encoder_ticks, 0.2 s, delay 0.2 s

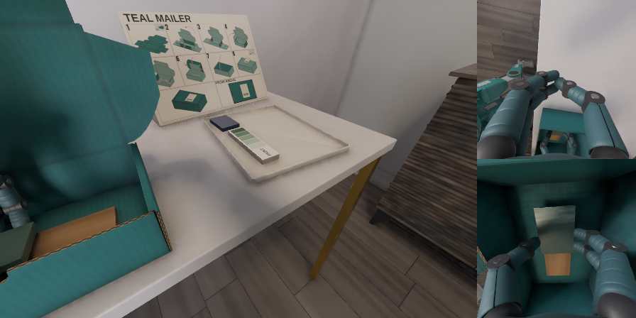R joints 93 12 -80 74 82 -82 84, 422 112 41, -1 0 -100, 100 -4 -1, 50, tips 0 -34 145, 12 33 146, -12 33 146. L joints 65 98 -62 119 95 -76 -135, 367 390 124, -1 0 -100, 99 12 0, 0, tips 0 5 144, 12 -4 146, -12 -3 146. Torso joints 472. Base. Head -33 36. Camera 181 -48 239, 68 -45 -58, -55 -83 0
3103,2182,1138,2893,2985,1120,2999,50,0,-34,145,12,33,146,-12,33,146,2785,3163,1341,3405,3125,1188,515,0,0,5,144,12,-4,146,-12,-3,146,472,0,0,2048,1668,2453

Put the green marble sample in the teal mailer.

3091,2178,1131,2885,2972,1133,2994,35,0,-22,143,12,23,145,-12,24,144,2785,3163,1341,3405,3126,1189,515,0,0,5,144,12,-3,146,-12,-2,145,472,0,0,2048,1668,2453
